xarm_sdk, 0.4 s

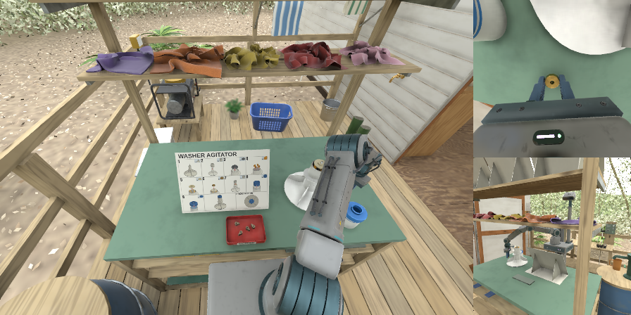R 520 -457 42, 0 0 -100, 89 46 0, 28. Base. Camera 4 145 825, 70 -4 -71, -6 -100 0
arm.set_servo_cartesian([520.1, -456.6, 42.1, 179.8, 0.0, 117.6])
arm.set_gripper_position(217)
base.move(0.0, 0.0, 0.0)

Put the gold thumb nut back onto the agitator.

arm.set_servo_cartesian([521.1, -439.3, 113.4, 179.7, 0.1, 153.3])
arm.set_gripper_position(0)
